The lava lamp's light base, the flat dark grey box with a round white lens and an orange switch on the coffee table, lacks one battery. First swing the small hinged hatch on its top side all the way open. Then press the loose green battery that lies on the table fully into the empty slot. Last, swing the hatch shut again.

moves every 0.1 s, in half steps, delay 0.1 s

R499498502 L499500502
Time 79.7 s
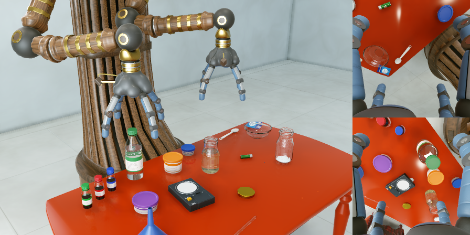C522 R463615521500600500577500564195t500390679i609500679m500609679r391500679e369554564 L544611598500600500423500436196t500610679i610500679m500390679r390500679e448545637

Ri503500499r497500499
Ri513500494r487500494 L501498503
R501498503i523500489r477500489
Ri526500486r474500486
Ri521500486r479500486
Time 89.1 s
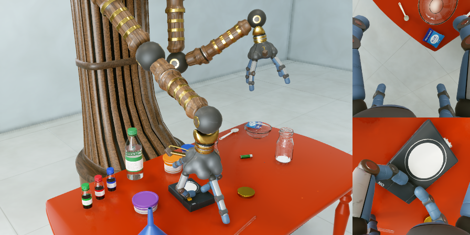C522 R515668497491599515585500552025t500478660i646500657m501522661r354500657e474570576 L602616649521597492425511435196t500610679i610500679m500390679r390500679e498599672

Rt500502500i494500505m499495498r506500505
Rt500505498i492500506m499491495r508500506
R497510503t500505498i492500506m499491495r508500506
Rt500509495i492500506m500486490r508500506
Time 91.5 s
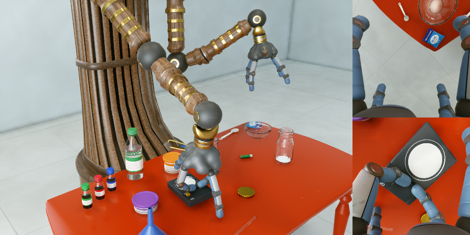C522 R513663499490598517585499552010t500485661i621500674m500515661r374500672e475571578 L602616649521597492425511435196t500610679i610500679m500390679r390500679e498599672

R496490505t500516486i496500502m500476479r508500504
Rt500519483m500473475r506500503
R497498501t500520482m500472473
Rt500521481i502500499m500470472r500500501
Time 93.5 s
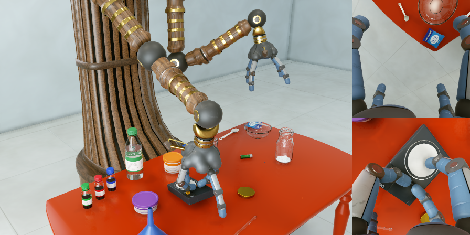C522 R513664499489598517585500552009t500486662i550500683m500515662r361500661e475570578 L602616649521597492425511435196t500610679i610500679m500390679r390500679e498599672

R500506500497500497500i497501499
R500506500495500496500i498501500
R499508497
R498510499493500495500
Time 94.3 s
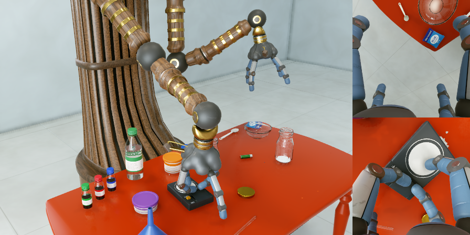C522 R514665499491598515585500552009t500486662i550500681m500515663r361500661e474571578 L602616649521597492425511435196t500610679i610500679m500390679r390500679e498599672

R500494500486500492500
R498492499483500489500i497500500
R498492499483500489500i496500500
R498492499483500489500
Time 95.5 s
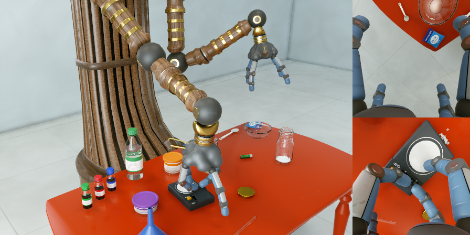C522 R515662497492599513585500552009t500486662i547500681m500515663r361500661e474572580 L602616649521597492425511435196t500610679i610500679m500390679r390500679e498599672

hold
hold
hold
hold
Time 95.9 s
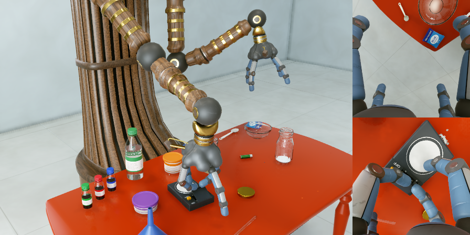C522 R514662497492599513585500552009t500486662i547500681m500515663r361500661e474572579 L602616649521597492425511435196t500610679i610500679m500390679r390500679e498599672

hold
hold
hold
hold
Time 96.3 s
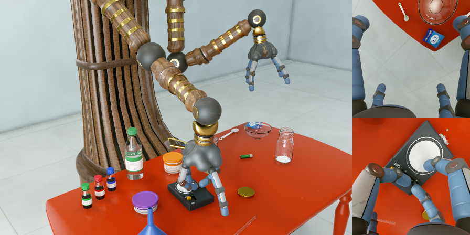C522 R515662497492599513585500552009t500486662i547500681m500515663r361500661e474572579 L602616649521597492425511435196t500610679i610500679m500390679r390500679e498599672

hold
hold
hold
hold
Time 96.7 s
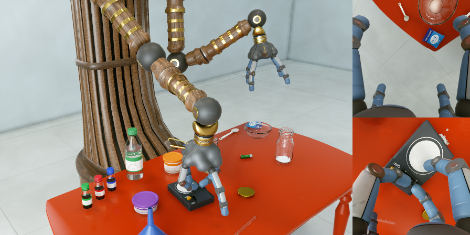C522 R515662497492599513585500552009t500486662i547500681m500515663r361500661e474572579 L602616649521597492425511435196t500610679i610500679m500390679r390500679e498599672

hold
hold
hold
hold
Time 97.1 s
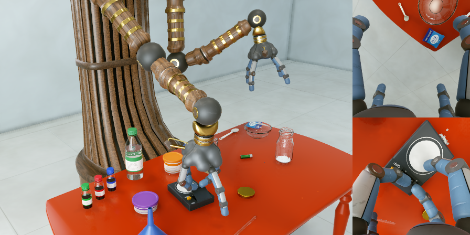C522 R515662497492599513585500552009t500486662i547500681m500515663r361500661e474572579 L602616649521597492425511435196t500610679i610500679m500390679r390500679e498599672

hold
hold
hold
hold
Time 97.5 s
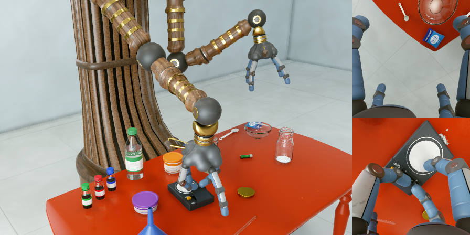C522 R515662497492599513585500552009t500486662i547500681m500515663r361500661e474572579 L602616649521597492425511435196t500610679i610500679m500390679r390500679e498599672

hold
hold
hold
hold
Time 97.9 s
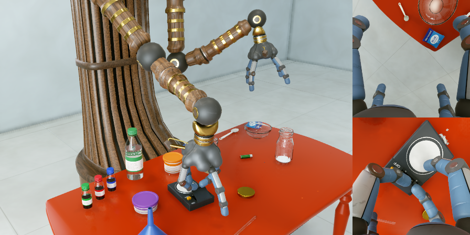C522 R515662497492599513585500552009t500486662i547500681m500515663r361500661e474572579 L602616649521597492425511435196t500610679i610500679m500390679r390500679e498599672

hold
hold
hold
hold
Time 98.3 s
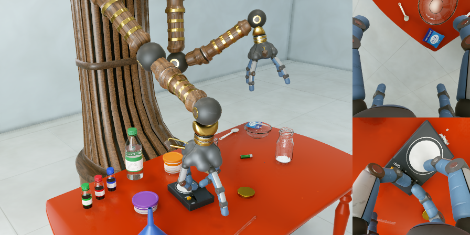C522 R515662497492599513585500552009t500486662i547500681m500515663r361500661e474572579 L602616649521597492425511435196t500610679i610500679m500390679r390500679e498599672

hold
hold
Rt500512489m500481484
Rt500501499m500498499
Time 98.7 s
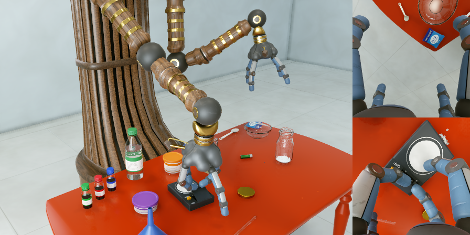C522 R515662497492599513585500552009t500486662i547500681m500515663r361500661e474572579 L602616649521597492425511435196t500610679i610500679m500390679r390500679e498599672

Rt500499500m500501500
Rt500498500m500502500
Rt500497500m500503500
Rt500495500i523500504m500505500r498500499
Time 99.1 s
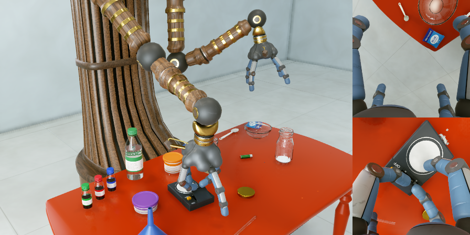C522 R515662497492599513585500552012t500485662i547500681m500516662r361500661e474572579 L602616649521597492425511435196t500610679i610500679m500390679r390500679e498599672

Rt500495500i556500500m500505500r499500500
Rt500496500i571500491r500500501
Ri555500486r500500501
Ri537500484r499500500
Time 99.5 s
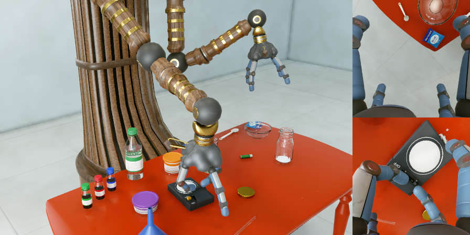C522 R515662497492599513585500552022t500479663i608500680m500521662r359500661e474572579 L602616649521597492425511435196t500610679i610500679m500390679r390500679e498599672

Ri524500486r498500499
Ri516500489r497500498
R494498509498500499500i513500490r497500498e504502512
R486498524494500498500r497500498
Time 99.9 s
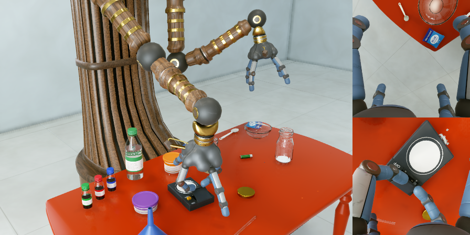C522 R514662497492599513585500552023t500479663i639500664m500521663r356500659e474572579 L602616649521597492425511435196t500610679i610500679m500390679r390500679e498599672

R482506529495500496500
R486524518i501500498
R497532501498500499500
R505526489i501500499
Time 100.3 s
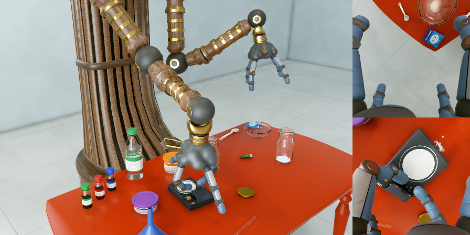C522 R512665502494599511585500552023t500479663i644500659m500521663r354500657e472576587 L602616649521597492425511435196t500610679i610500679m500390679r390500679e498599672

R511508483496500498500
R514492476495500496500
R515480474491500494500
R516470472488500493500
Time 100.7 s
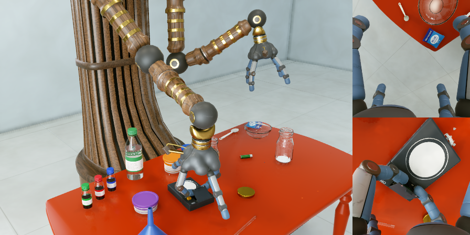C522 R515667497495600508585500552023t500479662i646500657m500521662r354500658e472575583 L602616649521597492425511435196t500610679i610500679m500390679r390500679e498599672

R516470470488500493500
R516480470491500494500
R516488470
R515494474
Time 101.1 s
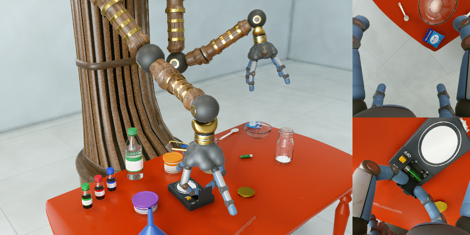C522 R519662490500600501585500552023t500479662i646500657m500521662r354500658e473574583 L602616649521597492425511435196t500610679i610500679m500390679r390500679e498599672

R509492484
R499478502e508496507
R489466517e503508529
R482460529e497518540
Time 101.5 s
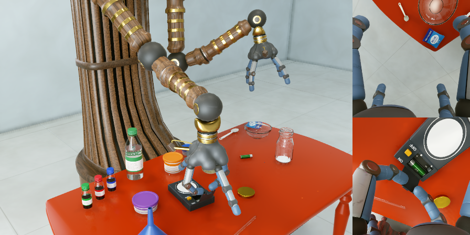C522 R520658488500600500585500552023t500479662i646500658m500521662r354500658e475571580 L602616649521597492425511435196t500610679i610500679m500390679r390500679e498599672

R478456534e491520544
R476456538500500500500
R477462536
R482472527
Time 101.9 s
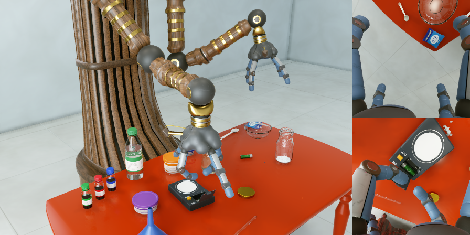C522 R516649495500600499585500552023t500479662i646500658m500521662r354500658e473576590 L602616649521597492425511435196t500610679i610500679m500390679r390500679e498599672

R489482517
hold
R497498501
hold
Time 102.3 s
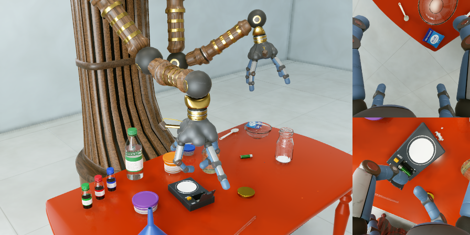C522 R514646499500600500585500552023t500479662i646500658m500521662r354500658e471579594 L602616649521597492425511435196t500610679i610500679m500390679r390500679e498599672

hold
hold
hold
hold
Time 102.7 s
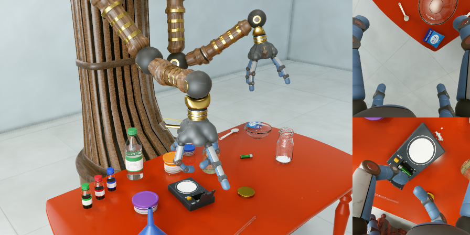C522 R514646498500600500585500552023t500479662i646500658m500521662r354500658e471578594 L602616649521597492425511435196t500610679i610500679m500390679r390500679e498599672

hold
hold
hold
hold
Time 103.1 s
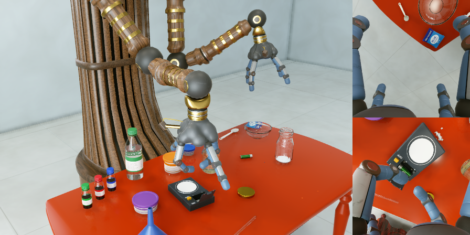C522 R514646498500600500585500552023t500479662i646500658m500521662r354500658e471578594 L602616649521597492425511435196t500610679i610500679m500390679r390500679e498599672

Rt500498502i499500501m500503502r501500501
Rt500482512i492500506m500518512r508500506
Rt500455520i480500514m500547520r520500514
Rt500430516i471500518m500569516r529500518
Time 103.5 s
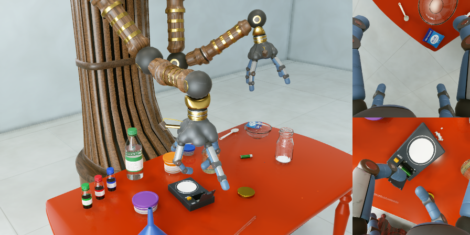C522 R514646498500600500585500552045t500467671i641500662m500532671r359500662e471578594 L602616649521597492425511435196t500610679i610500679m500390679r390500679e498599672

Rt500438504i473500514m500565504r527500514
Rt500458495i482500508m500545496
hold
hold
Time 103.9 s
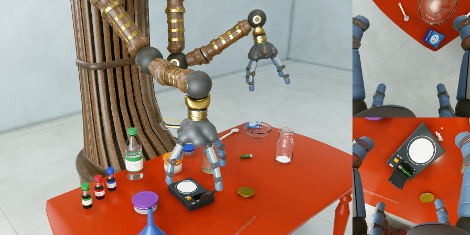C522 R514646498500600500585500552191t500394680i611500678m500605680r389500678e471578594 L602616649521597492425511435196t500610679i610500679m500390679r390500679e498599672

hold
R510484513500506500500t500502500i498500500m500499499r502500500
R524468525500514500500t500512500i492500500m500494499r508500500
R540452535500522500500t500513500i487500500m500489499r512500500
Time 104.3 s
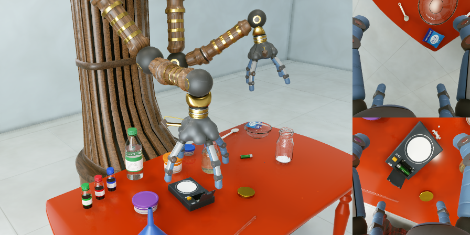C522 R516644500500600500587500549195t500392679i608500679m500608679r391500679e472578594 L602616649521597492425511435196t500610679i610500679m500390679r390500679e498599672

R548442546500526500500t500510500i488500500m500488500r512500500e537476530
R558442558500530500500t500506500i488500500m500488500r512500500e540474540
R562450571500532500500t500504500i488500500m500487500r512500500e534476544
R562466577502536501500t500504500i488500500m500488500r512500500e530480549
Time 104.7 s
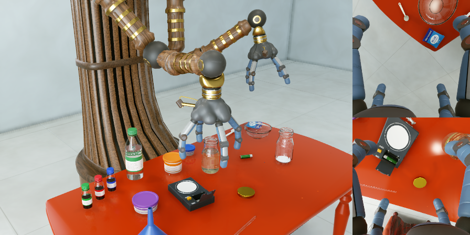C522 R527632511500600499596500530167t500406679i592500679m500593679r407500679e478574602 L602616649521597492425511435196t500610679i610500679m500390679r390500679e498599672

R562480581502538501500t500506500i488500500m500487500r512500500e526480552
R562490586502536501500t500508500i488500500m500487500r512500500e521482554
R562496588500536500500t500508500i488500500m500487500r512500500e517482554
R560500587500536500500t500509500i488500500m500488500r512500500e515482554
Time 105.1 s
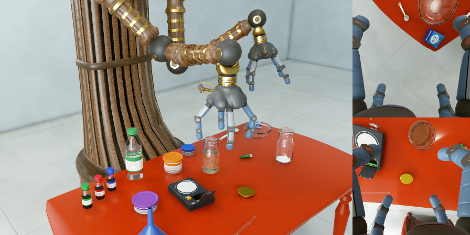C522 R541629530500600500600500501143t500414679i577500679m500577679r422500679e483571614 L602616649521597492425511435196t500610679i610500679m500390679r390500679e498599672

R560504587501536498500t500509500i488500500m500488500r512500500e516478550
R558512586503536499500t500510500i488500500m500488500r512500500e514480546
R556522585503534499500t500509500i488500500m500488500r512500500e513482542
R553536582500532500500t500510500i488500500m500488500r512500500e508484538
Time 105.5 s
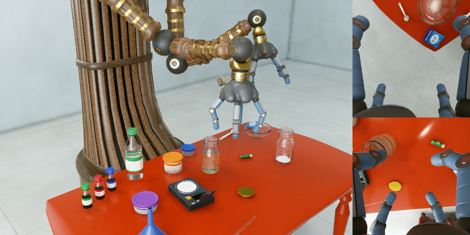C522 R554631549500600500596500474116t500426679i563500679m500562679r437500679e486567626 L602616649521597492425511435196t500610679i610500679m500390679r390500679e498599672

R550546579500530500500t500512500i488500500m500488500r512500500
R543550569500528500500t500512500i488500500m500488500r512500500
R535548557501524498500t500512500i488500500m500488500r512500500
R526536543501518498500t500512500i488500500m500488500r512500500
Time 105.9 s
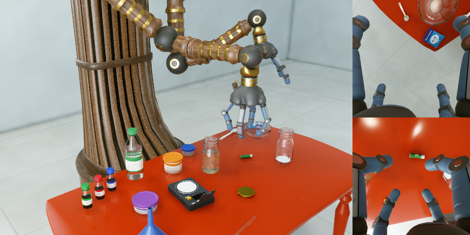C522 R566643567499600500587501451084t500443679i546500679m500546679r453500679e487564634 L602616649521597492425511435196t500610679i610500679m500390679r390500679e498599672

R517522528501512498500t500512500i488500500m500488500r512500500
R507510514t500512500i489500500m500490500r511500500
Rt500512500i495500500m500495500r506500500
Rt500512500i496500500m500496500r505500500
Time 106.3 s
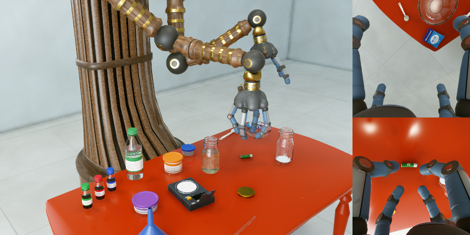C522 R568646571500600500584500446059t500456679i534500679m500534679r465500679e487563635 L602616649521597492425511435196t500610679i610500679m500390679r390500679e498599672

Rt500504499i493500498m500493498r507500498
Rt500515492i474500487m500474487r526500487
Rt500504500i500499500m500501500r499500500
R498508499t500508497i492500496m500492496r508500496
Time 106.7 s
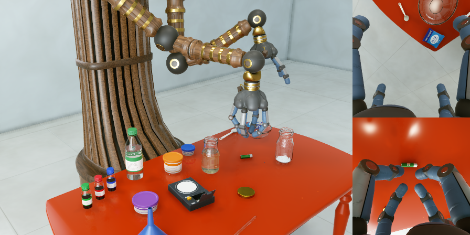C522 R568646570500600500584500446028t500471675i519500673m500519673r481500673e487564635 L602616649521597492425511435196t500610679i610500679m500390679r390500679e498599672

R495526496t500493504i513500506m500513506r487500506
R494546493t500498501i504500502m500504502r496500502e499506482
R495562491t500497503i510500504m500510504r491500504e498506478
R495566491m500505502r495500502e498508473
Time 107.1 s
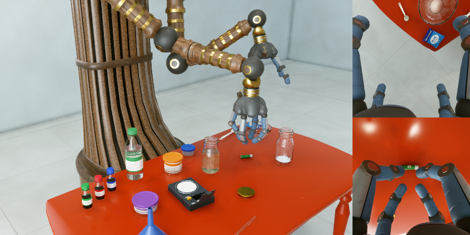C522 R568654569500600500584501446039t500468678i527500677m500527677r473500677e487565632 L602616649521597492425511435196t500610679i610500679m500390679r390500679e498599672

R494562493e496510472
R494548498499498497500e496508479
R496532500
R497522501
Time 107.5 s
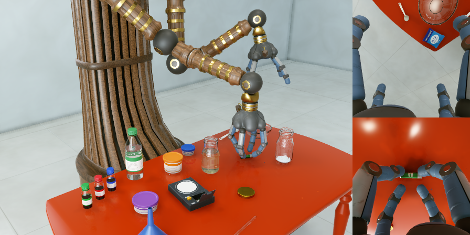C522 R567667568500600500585500447043t500468679i532500679m500531679r469500679e486566627 L602616649521597492425511435196t500610679i610500679m500390679r390500679e498599672

R500516500500500500500
R498510499
hold
hold
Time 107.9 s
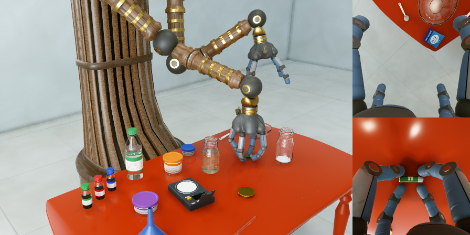C522 R567669568500600500585500447043t500468679i532500679m500531679r469500679e486567625 L602616649521597492425511435196t500610679i610500679m500390679r390500679e498599672

Rt500505500i496500500m500496500r505500500
hold
Rt500505500i495500500m500495500r505500500
Rt500505500i495500500m500495500r505500500
Rt500505500i495500500m500495500r505500500
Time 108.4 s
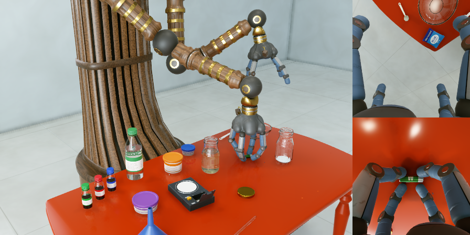C522 R567669568500600500585500447035t500473679i528500679m500528679r473500679e486567625 L602616649521597492425511435196t500610679i610500679m500390679r390500679e498599672

Rt500505500i495500500m500495500r505500500
Rt500505500i495500500m500495500r505500500
Rt500505500i495500500m500495500r505500500
Rt500499500i495500500m500495500r500500499
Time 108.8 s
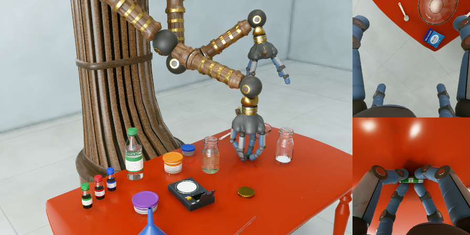C522 R567669568500600500585500447024t500479679i523500679m500522679r478500679e486567625 L602616649521597492425511435196t500610679i610500679m500390679r390500679e498599672

Rt500503498i497500498m500497498r504500498
Rt500507496i492501495m500492495r510500495
R497502501t500511495i488501493m501488493r515499493
Rt500510495i487501493m502487493r514498493
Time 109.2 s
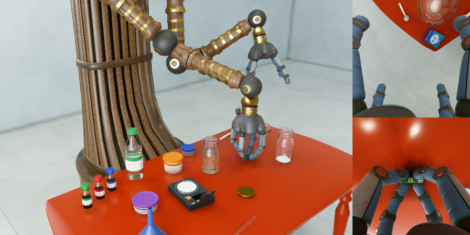C522 R567669568500600500585500447020t500480678i520499678m499520678r480501678e486567625 L602616649521597492425511435196t500610679i610500679m500390679r390500679e498599672

Ri489502494
Rr513496493
Ri491504495
hold
R497494501r513495493
R497486501
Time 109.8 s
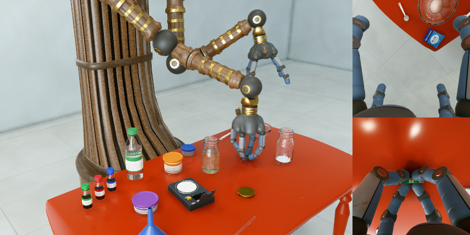C522 R567670568500600500585500447016t500482678i517498677m498518677r482502678e486567625 L602616649521597492425511435196t500610679i610500679m500390679r390500679e498599672

R498472499i492505495m503489494r513494493
R499458497
R499444493
R497426492i492506496m504489494r513493493
